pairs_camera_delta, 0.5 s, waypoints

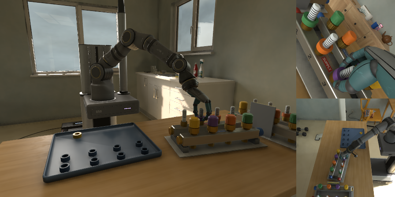R 207 70 680, 0 98 21, 55 18 -81, 27, tips 12 18 104, 20 57 106, 5 58 106. Base. Camera 307, 0 -98 -21

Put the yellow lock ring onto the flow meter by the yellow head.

position x=-14 y=-65 z=-14 rotation rx=+0.0 ry=-0.7 rz=-0.3 grip=+19 thumb thumb_x=+0 thumb_y=-8 thumb_z=+0 index index_x=+0 index_y=+13 index_z=+0 middle middle_x=+0 middle_y=+11 middle_z=+0 | base forward=+0 left=+0 turn_left=+0.0
